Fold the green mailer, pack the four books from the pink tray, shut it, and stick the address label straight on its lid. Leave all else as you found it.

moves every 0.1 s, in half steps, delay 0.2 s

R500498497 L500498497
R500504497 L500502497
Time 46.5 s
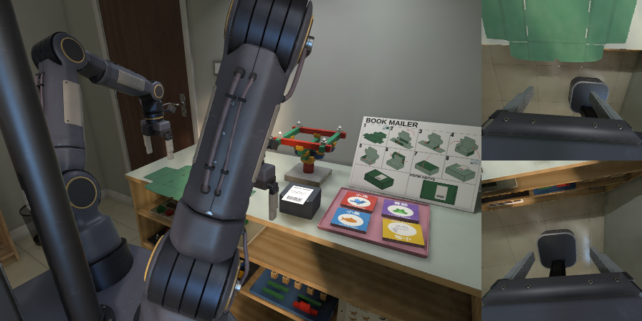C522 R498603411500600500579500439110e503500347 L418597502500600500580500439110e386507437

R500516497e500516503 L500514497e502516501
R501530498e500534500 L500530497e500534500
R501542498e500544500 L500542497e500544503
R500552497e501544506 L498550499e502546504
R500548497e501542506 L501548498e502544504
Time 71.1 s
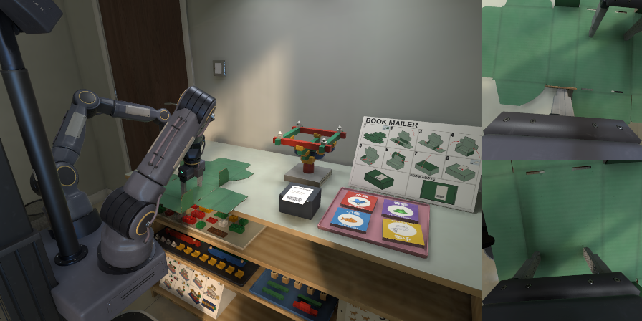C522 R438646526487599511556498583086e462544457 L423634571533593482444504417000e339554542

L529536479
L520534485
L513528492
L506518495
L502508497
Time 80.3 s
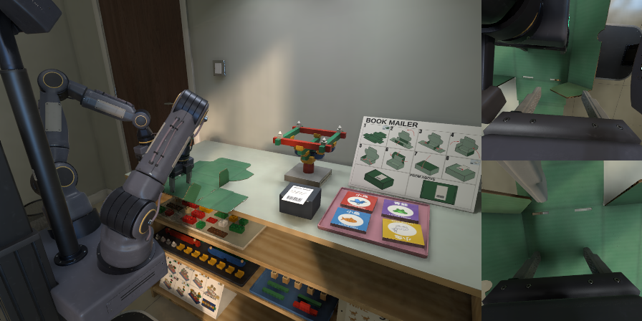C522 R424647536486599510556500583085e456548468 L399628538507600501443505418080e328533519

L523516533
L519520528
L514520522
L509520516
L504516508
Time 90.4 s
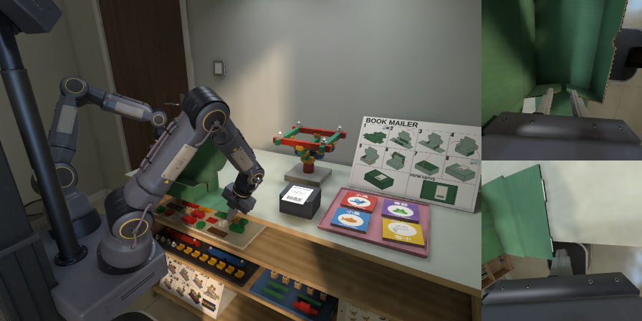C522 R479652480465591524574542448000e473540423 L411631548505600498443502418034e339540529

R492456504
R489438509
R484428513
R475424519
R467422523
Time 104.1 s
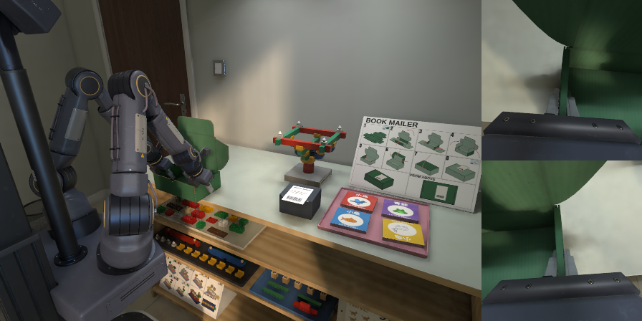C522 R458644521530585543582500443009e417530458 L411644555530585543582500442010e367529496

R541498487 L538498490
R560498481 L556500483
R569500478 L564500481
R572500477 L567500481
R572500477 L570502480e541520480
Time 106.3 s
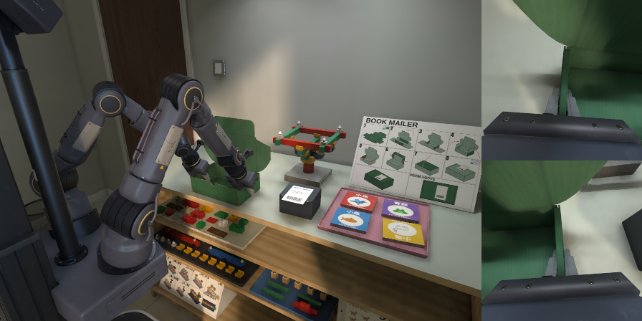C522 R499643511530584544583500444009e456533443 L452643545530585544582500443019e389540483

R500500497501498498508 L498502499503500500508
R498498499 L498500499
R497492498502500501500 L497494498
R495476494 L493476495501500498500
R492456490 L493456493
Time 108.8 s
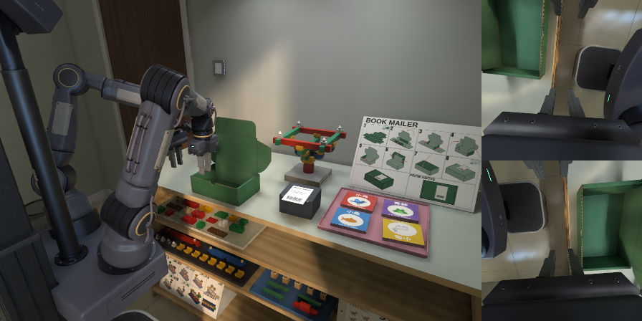C522 R458612494497600502554500584023e451526420 L429612513503600498446500416024e355526501

hold
hold
L497500500
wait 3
B500499500
B501494500
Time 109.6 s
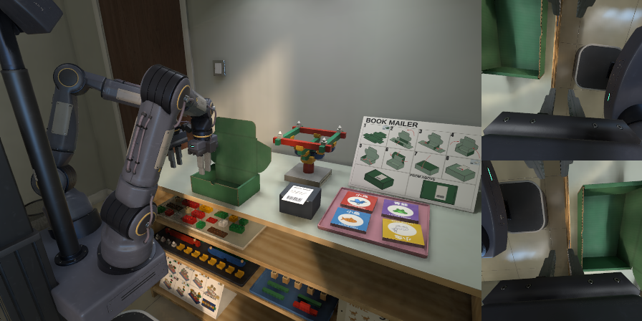C522 R458612494497600502554500584023e451526420 L429612513503600498445500416024e355526501

B503487500
B504480500
B505473500
B507468501
B508462501
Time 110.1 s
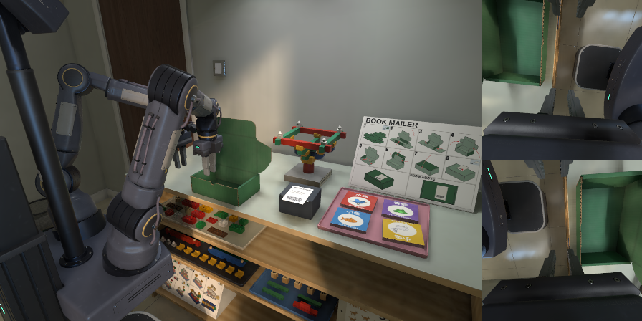C522 R466612491497600502554500584023e459526417 L437612510503600498445500416024e362526498

B509455500
B510450500
B511446501
B511443501
B512438501
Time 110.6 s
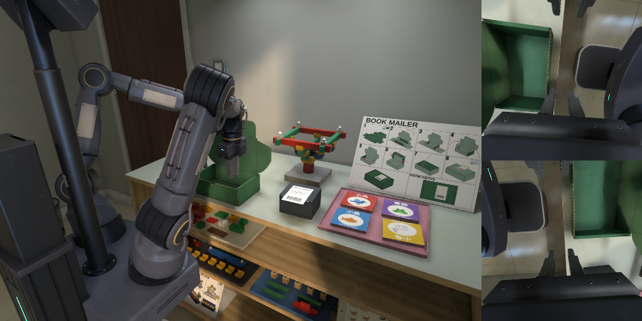C522 R487612482497600502554500584023e477526409 L458612501503600498446500416024e380526490

B513434500
B513432500
B513431501
B514431501
B514431501
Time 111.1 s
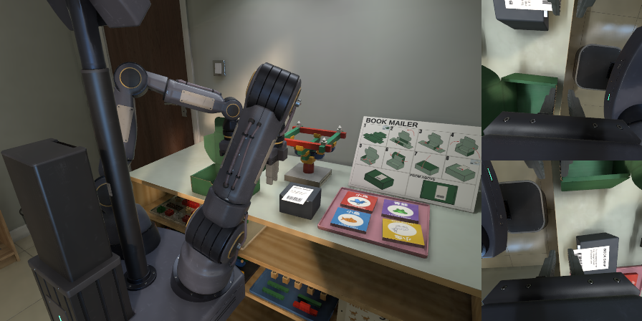C522 R520612468497600502554500584023e510526395 L491612487503600498446500416024e413526476

B514431501
L496498499 B514430501
B513434500
B513436500
B512439500
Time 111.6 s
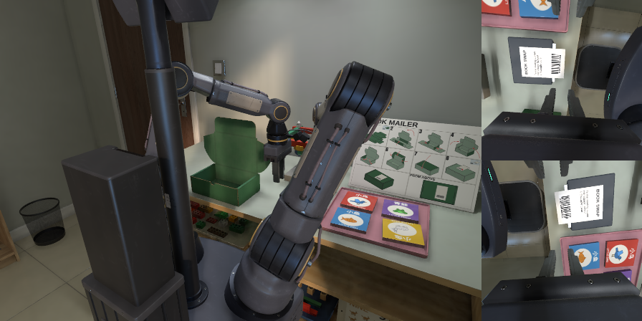C522 R559612452497600502554500584023e552526378 L530612470503600498446500416024e455526458

B511441501
B511446501
B510451500
B509456500
B507462501
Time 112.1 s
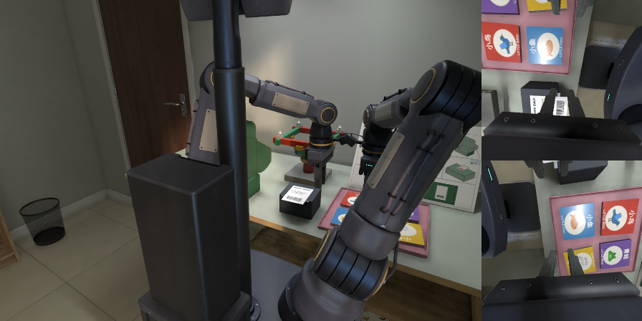C522 R588612440497600502554500584023e582526365 L559612458503600498446500416024e484526446

B506469501
B505475500
B504481500
B502488500
B501494500
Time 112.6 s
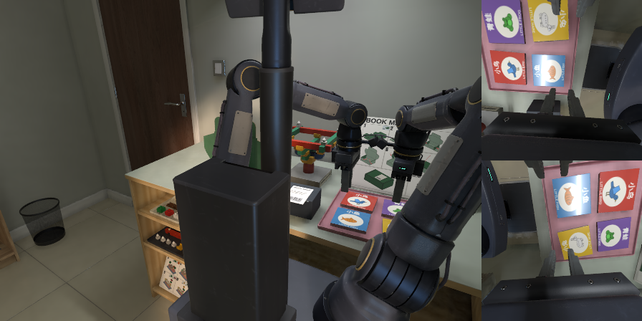C522 R603612434497600502554500584023e595526360 L573612452503600498446500416024e498526440

hold
hold
hold
hold
R492516511 L492516511
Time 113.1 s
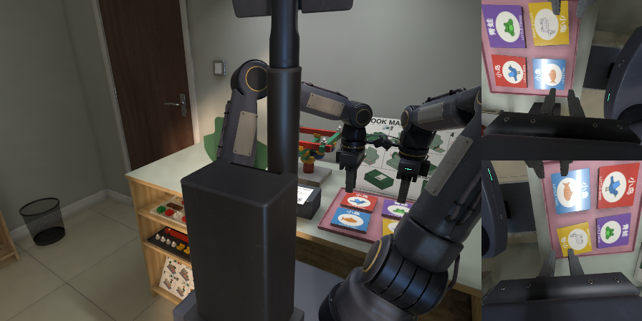C522 R605612433497600502553500585023e598526359 L575612451503600498446500416024e501526439

R485536529500498500500 L484536526500498500500
R479556544500496500500 L479556541500496500500
R475568553500496500500 L473570549500496500500
R473574557500496500500 L472574551500496500500
R474574555501496498500 L473572549501496498500
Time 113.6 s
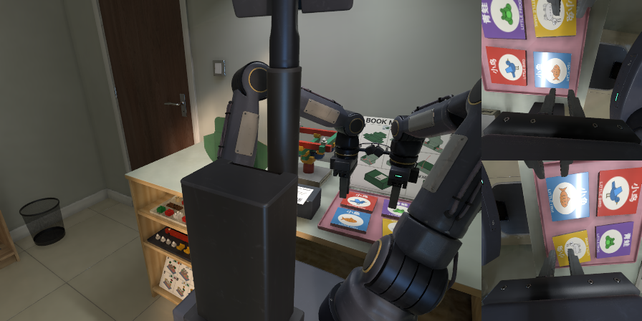C522 R602621440497600501552501585023e601528367 L572621458503600498448500415024e502528441

R480558540503496500500 L479558537501496498500
R486540524 L486540524
R493522510 L493522510
hold
hold
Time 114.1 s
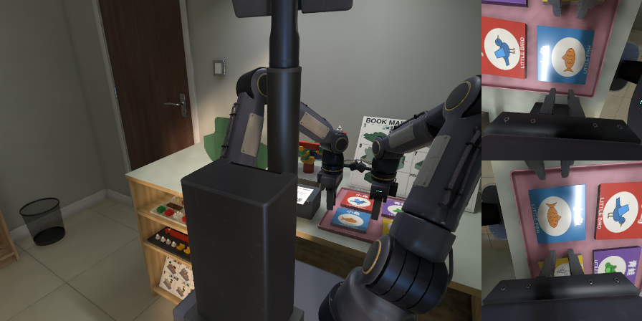C522 R596638452497600502549500587023e604536385 L566638469503600498450500413024e505532449

hold
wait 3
L501498498
hold
L500498497
hold
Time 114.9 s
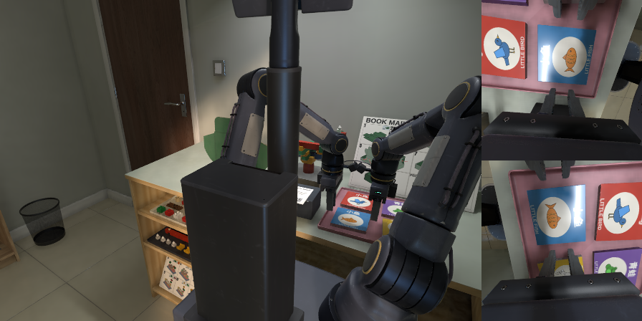C522 R596638452497600502549500587023e604536385 L567638468503600498450500413024e505532449

hold
R501510498 L498510499500498500500
R501522498 L497524500
R500528500 L499528502
R498526499 L498526499
R500522497 L498522499500500500500
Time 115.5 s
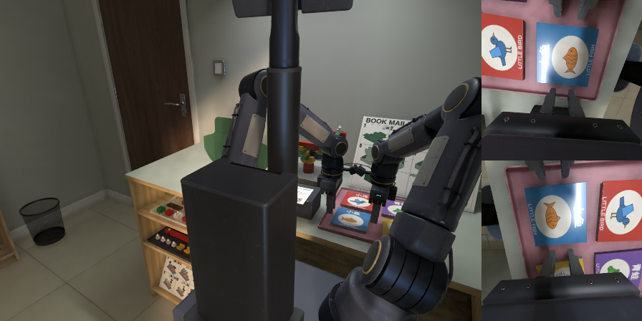C522 R597641452497600502549500587023e605536386 L567641468503600498451500413024e507533449

R498516499 L498516499
R493508503 L502508497
R488500506 L506502495
R487498505 L510498492
R487496505 L510494492
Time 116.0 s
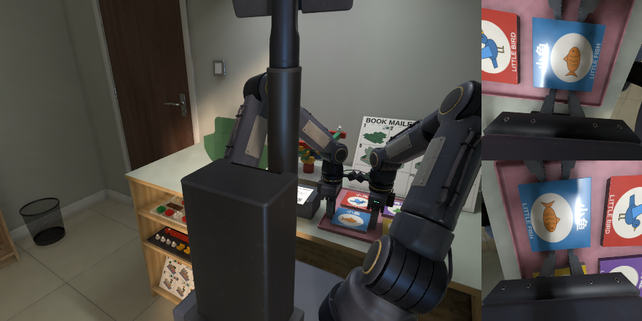C522 R596646452497600502549500587023e605538390 L567646468503600498451500413024e510535451

R487480505 L510480492
R493464507502498501500 L516464494
R518464513 L542464500
R545476519 L569474506
R563488525 L586488509
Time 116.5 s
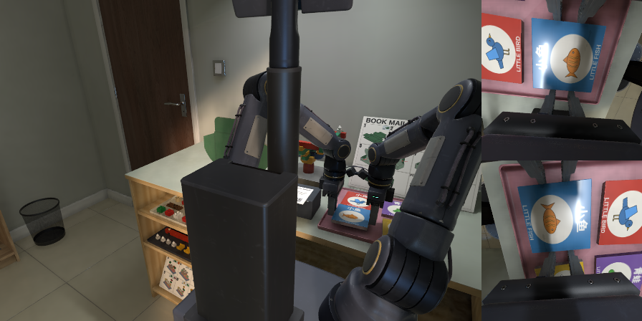C522 R598640453499600501549500587023e605537388 L570641469501600499451500413024e510534450

R566496524502498504500 L589494508
R568498525 L591496510499498494500
R568498525 L591496510
R568498525 L592498511
R566498524 L590498511
